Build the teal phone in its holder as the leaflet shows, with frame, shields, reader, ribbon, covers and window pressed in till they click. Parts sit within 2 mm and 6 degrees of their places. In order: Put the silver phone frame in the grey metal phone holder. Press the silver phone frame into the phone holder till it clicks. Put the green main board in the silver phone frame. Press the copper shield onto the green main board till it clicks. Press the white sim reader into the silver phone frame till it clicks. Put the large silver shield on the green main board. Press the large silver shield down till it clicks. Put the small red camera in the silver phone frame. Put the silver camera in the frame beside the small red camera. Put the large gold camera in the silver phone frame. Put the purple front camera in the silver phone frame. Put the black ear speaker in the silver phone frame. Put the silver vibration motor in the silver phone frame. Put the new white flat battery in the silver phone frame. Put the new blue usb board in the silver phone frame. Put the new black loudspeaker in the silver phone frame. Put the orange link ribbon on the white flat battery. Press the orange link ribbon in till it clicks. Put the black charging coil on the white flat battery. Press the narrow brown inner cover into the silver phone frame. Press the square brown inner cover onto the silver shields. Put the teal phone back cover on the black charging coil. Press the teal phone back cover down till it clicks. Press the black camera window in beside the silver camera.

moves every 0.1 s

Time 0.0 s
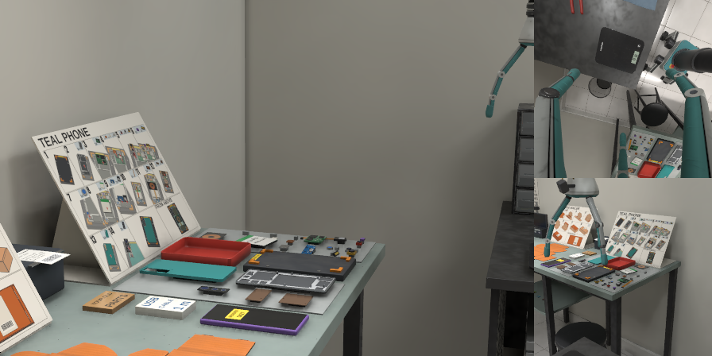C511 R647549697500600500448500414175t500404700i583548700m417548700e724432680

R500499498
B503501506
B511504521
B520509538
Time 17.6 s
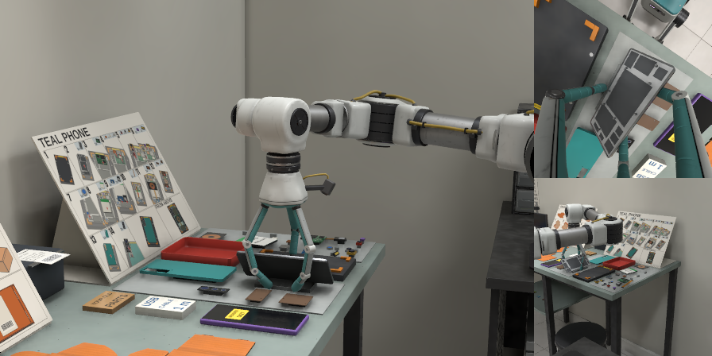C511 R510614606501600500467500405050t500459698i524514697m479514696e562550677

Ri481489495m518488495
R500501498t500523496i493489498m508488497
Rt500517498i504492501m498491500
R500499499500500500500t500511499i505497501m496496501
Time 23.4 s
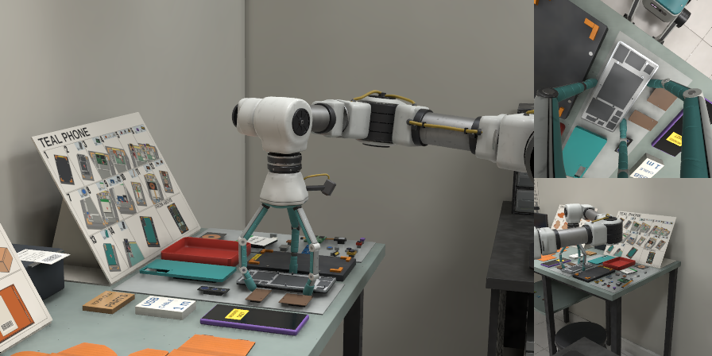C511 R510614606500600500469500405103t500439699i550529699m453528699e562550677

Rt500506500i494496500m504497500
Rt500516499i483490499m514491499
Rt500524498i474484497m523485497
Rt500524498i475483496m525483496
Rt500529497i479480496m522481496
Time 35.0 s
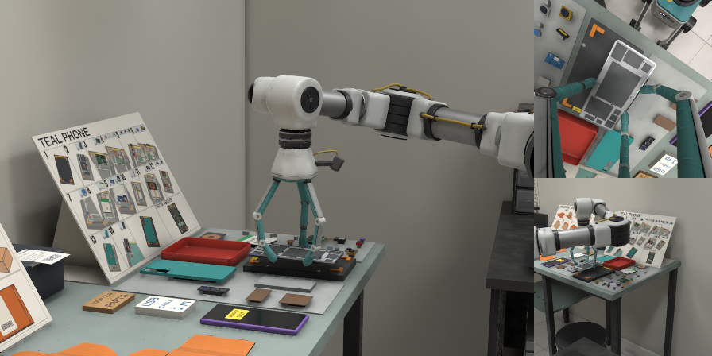C511 R516606626499600500468500405079t500438699i531522699m470522698e575548690

R507504531
R504505515
R502504504
R501503500
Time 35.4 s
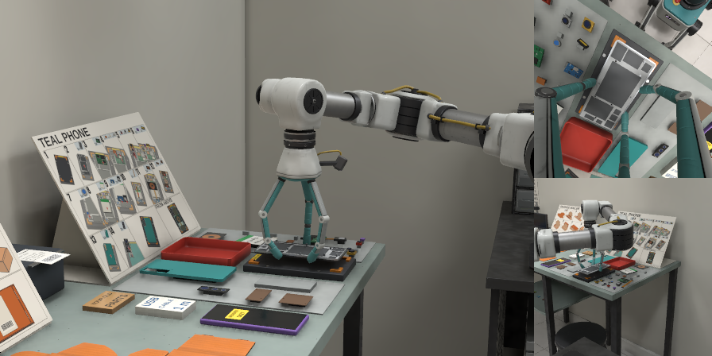C511 R518608634499600500468500405079t500438699i531522699m470522698e581549695

hold
hold
hold
R500499498500500499500
R500500498
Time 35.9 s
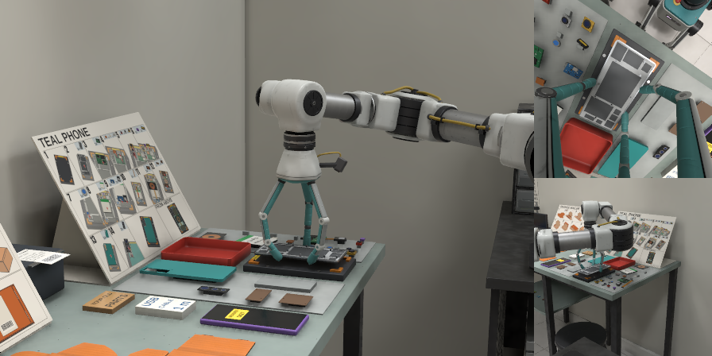C511 R518609634500600500468500405079t500438699i531522699m470522698e581550695

R500501498
R500502499500500499500
R500503499
R500503499
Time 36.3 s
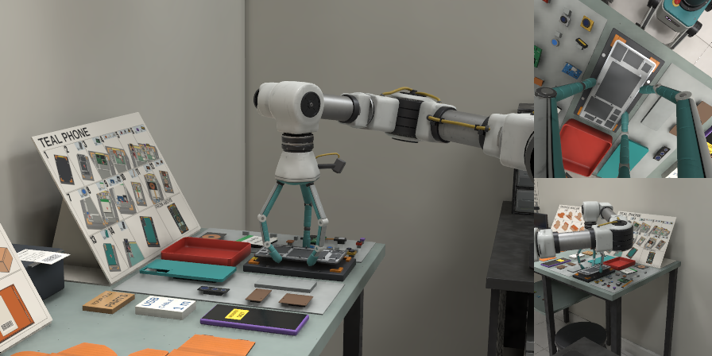C511 R518610634501600500468500405079t500438699i531522699m470522698e580550694

R501503499
R501502499
hold
Rt500523500i496492499m504491499
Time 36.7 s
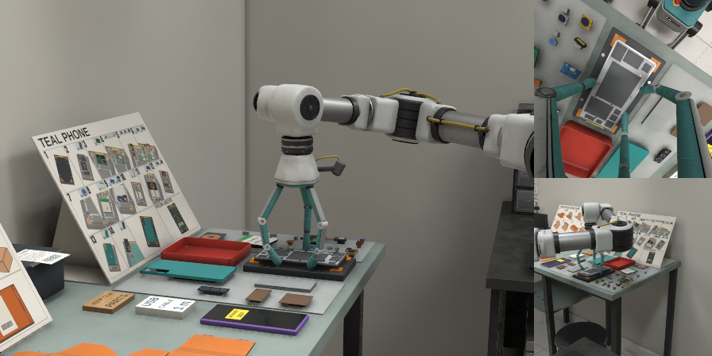C511 R518611634501600500468500405079t500438699i531522699m470522698e580551694

Rt500508500i500495500m500495500
Rt500499500i501500500m499500500
Rt500498500i502499500m498499500
Rt500498500i503500500m497500500
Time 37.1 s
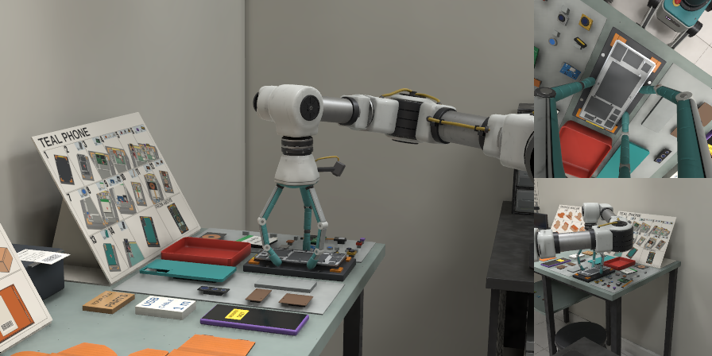C511 R518611634501600500468500405083t500435699i532524699m469524699e580551694

Rt500499500i503500500m497500500
Rt500496500i508503500m492503500
Rt500490500i518507500m482507500
Rt500492500i522509500m476510500
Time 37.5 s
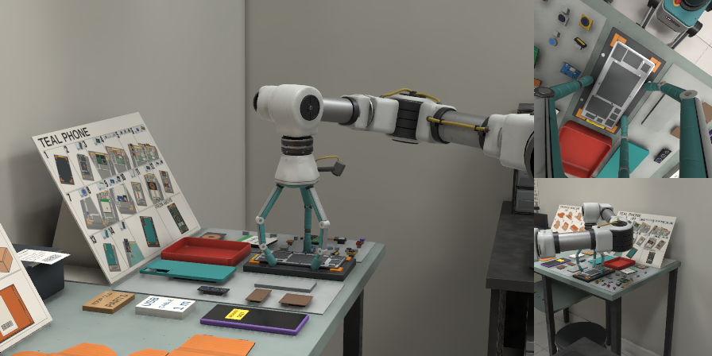C511 R518611634501600500468500405106t500427699i545528699m456528699e580551694

Rt500497501i515506501m483506501
Rt500503501m493502501
Rt500504500i501500500
Rt500504500
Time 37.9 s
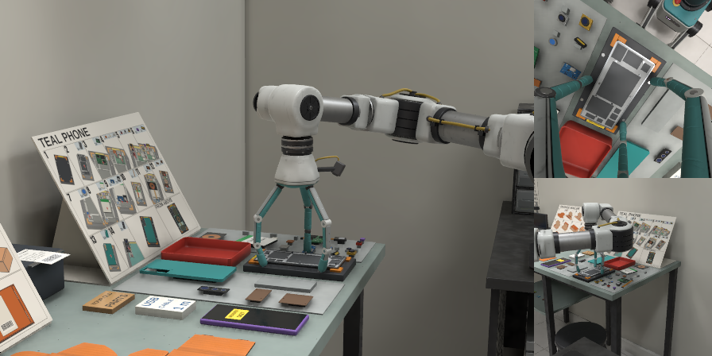C511 R518611634501600500468500405120t500430699i555532699m444532700e580551694

Rt500504500
Rt500504500
Rt500505500
hold
R501497499
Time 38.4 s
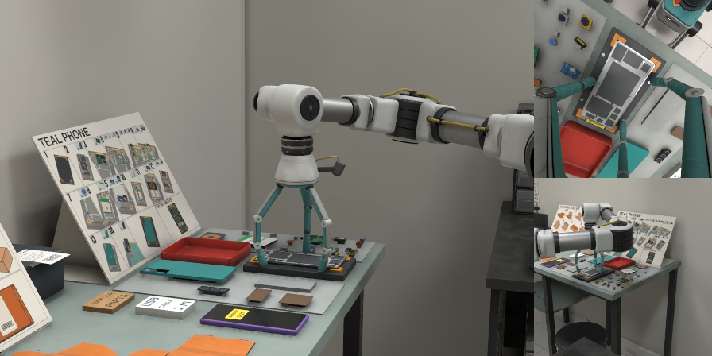C511 R518611634501600500468500405116t500435699i555532699m444532700e580551694

R501495499
R501493499
R501492498t500503500i497498500m501499499
Rt500509500i493495500m506496499
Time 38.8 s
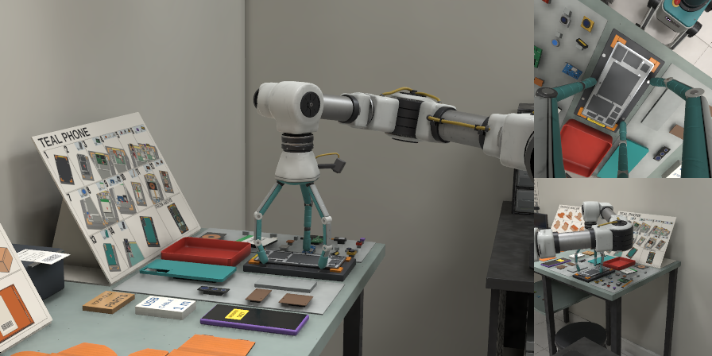C511 R518609634501600500468500405113t500437699i554532699m445531700e580550694

R501496499t500513500i489493500m510494500
R502498500t500512500i489494500m511494500
R503499500t500512500i489494500m511494500
R504499500t500512500i489494500m511494500
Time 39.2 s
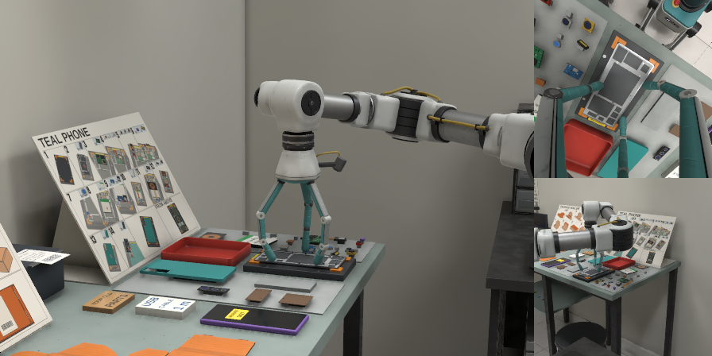C511 R518609634501600500468500405086t500451699i542524699m457525699e581550695

R504499500t500506500i490494500m510494500
R505499499t500499500i490494500m510494500
R506499499t500503500i498499500m502499500
R505500500t500507499i495497499m505497499
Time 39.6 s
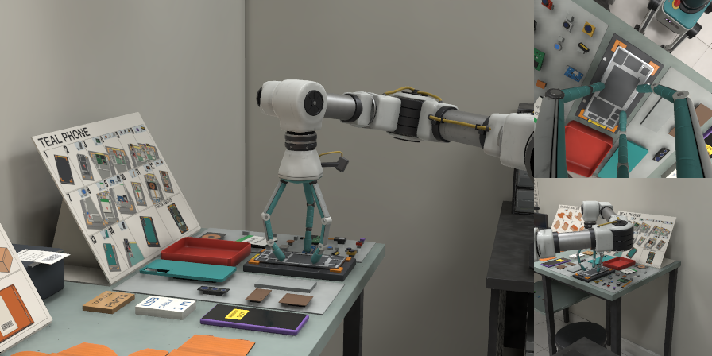C511 R519609634501600500468501405067t500454699i531518699m468519699e581550695

R505499501500500501500t500513499i492496498m508496498
R505499500t500512499i490494498m510494498
R505499500t500511499i489494498m511494498
R504499500t500500501i505502502m496502502
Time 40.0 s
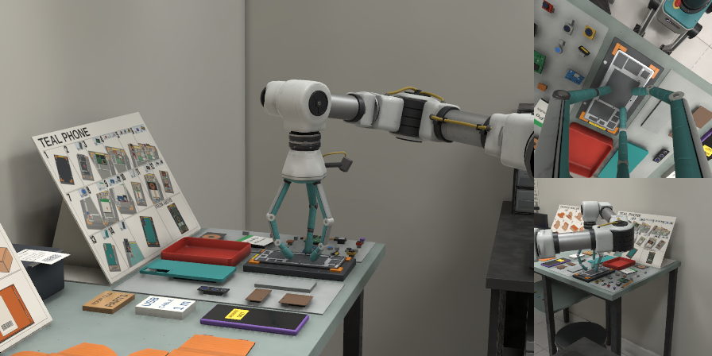C511 R521609635500600500468500405042t500468698i521513697m477513697e583550696

R504499500t500499501
R504499500
hold
R503499500
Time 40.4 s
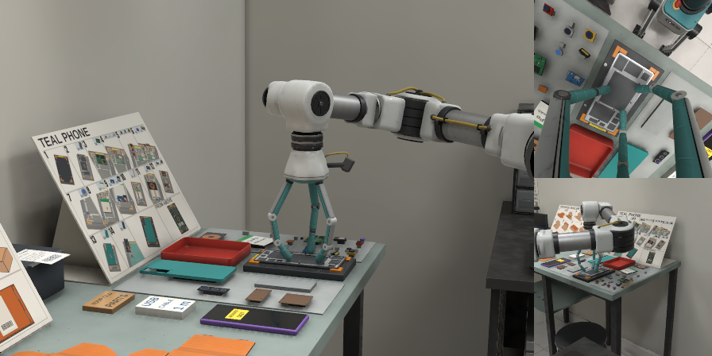C511 R522609635500600500468500405054t500467699i529516700m471517700e584550697

hold
hold
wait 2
R501500499
R501501499
